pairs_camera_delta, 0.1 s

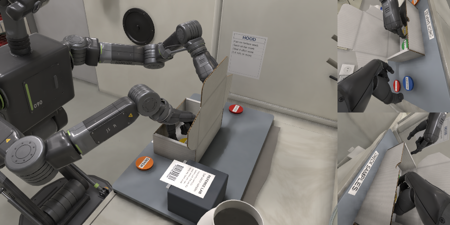R 55 93 868, 31 89 32, 65 -45 61, 30, tips 15 15 125, 15 75 125, 6 45 63, -10 43 56, -22 41 51. L 156 -76 996, 45 69 56, -12 -58 81, 42, tips 15 -7 124, 15 -86 125, 6 -43 74, -10 -40 66, -21 -39 59. Base. Camera 1542, -1 -81 -59

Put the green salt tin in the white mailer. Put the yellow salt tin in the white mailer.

R: position x=+0 y=+2 z=+0 rotation rx=+0.1 ry=+0.0 rz=+0.1 grip=-15 thumb thumb_x=+1 thumb_y=+16 thumb_z=-2 index index_x=+2 index_y=-13 index_z=-2 middle middle_x=+0 middle_y=+0 middle_z=+0 ring ring_x=+0 ring_y=+0 ring_z=+0 little little_x=+1 little_y=-1 little_z=+1 | L: position x=+1 y=+2 z=+1 rotation rx=+0.4 ry=-0.1 rz=-0.3 grip=-1 thumb thumb_x=+0 thumb_y=+0 thumb_z=+0 index index_x=+0 index_y=+0 index_z=+0 middle middle_x=+0 middle_y=+0 middle_z=-1 ring ring_x=+0 ring_y=+0 ring_z=+0 little little_x=+0 little_y=+0 little_z=+0 | base forward=+0 left=+0 turn_left=+0.0
